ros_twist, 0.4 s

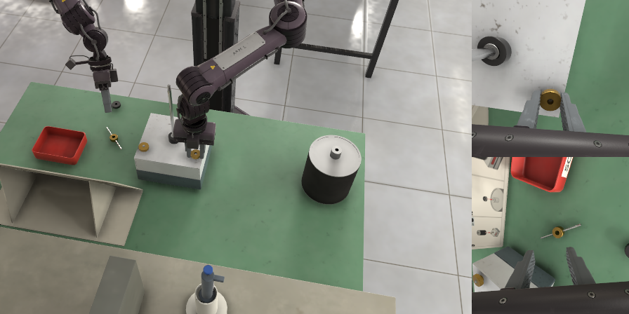R 410 -239 875, 46 19 -86, -79 -36 -50, 44. L 552 80 900, 0 0 -100, -9 100 0, 27. Base. Camera 1376 309 2025, -59 -8 -80, -18 98 4

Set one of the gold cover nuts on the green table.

right_twist: {linear: {x: 0.000, y: 0.000, z: 0.000}, angular: {x: 0.00, y: 0.00, z: 0.00}}
right_gripper: {position: 0.044}
left_twist: {linear: {x: 0.000, y: 0.000, z: 0.009}, angular: {x: 0.01, y: 0.00, z: 0.53}}
left_gripper: {position: 0.016}
cmd_vel: {linear: {x: 0.000, y: 0.000}, angular: {z: 0.000}}
